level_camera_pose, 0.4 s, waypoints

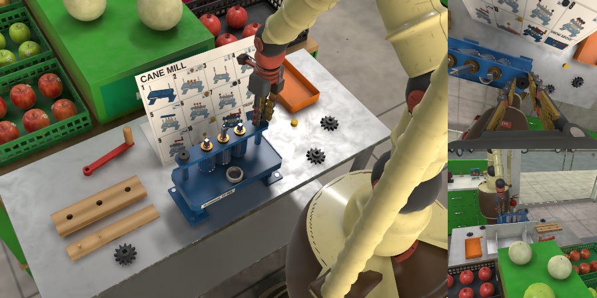R 136 1011 877, 0 100 -1, 62 1 78, 29. Base. Camera 1233, 3 80 60, 100 -3 0
R534753469500600499562501578029 B500500500

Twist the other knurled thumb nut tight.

R535753469500600500568500574039
